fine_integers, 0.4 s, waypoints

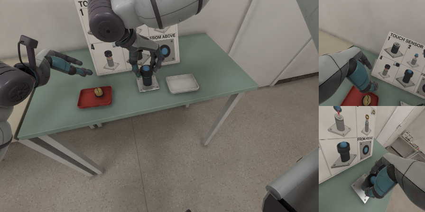R 685 -199 81, 1 0 -100, 18 -98 0, 51, tips 23 20 154, 31 90 155, 6 92 154. L 756 28 122, 26 -73 -64, -95 -32 -2, 33, tips 21 -21 153, 22 -95 155, 8 -55 92. Base. Camera 245 -34 441, 54 -28 -79, -46 -89 0
68475,-19853,8138,-31262,-2827,-100,5099,2258,1965,15360,3052,9010,15473,587,9198,15377,75613,2838,12229,20006,-14575,9587,3334,2123,-2080,15285,2166,-9454,15482,846,-5452,9234,0,0,0

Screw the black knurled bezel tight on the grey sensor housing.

68496,-19601,8227,-28550,-13067,-19,6631,2122,1521,15294,2954,10150,15452,587,10079,15480,75559,2764,12223,20010,-14580,9589,3283,2164,-2042,15286,2162,-9439,15479,845,-5449,9202,38,1,0
